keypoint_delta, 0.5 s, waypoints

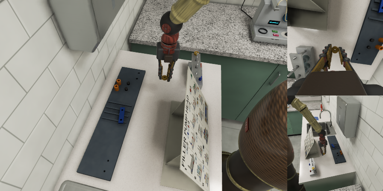R 93 663 605, -1 100 0, -100 -1 3, 24. Base. Camera 779, -1 81 59, 100 1 0

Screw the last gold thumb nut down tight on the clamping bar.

R596467515494499514511500482 B500500500
